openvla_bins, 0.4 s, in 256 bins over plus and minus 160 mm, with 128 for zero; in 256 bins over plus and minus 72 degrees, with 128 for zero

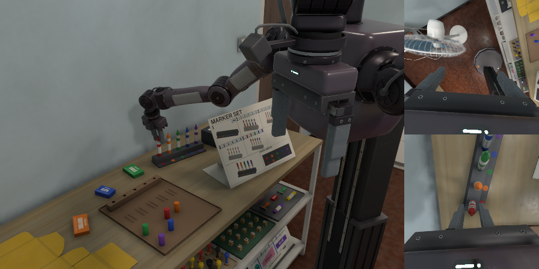R -196 19 1597, 14 80 58, 80 26 -54, 29. L 138 15 485, 1 90 44, -34 -41 84, 110. Base. Camera 1647, -1 -90 -44

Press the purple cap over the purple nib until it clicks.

127 110 116 128 128 128 67 128 128 128 128 128 128 255 128 128 128
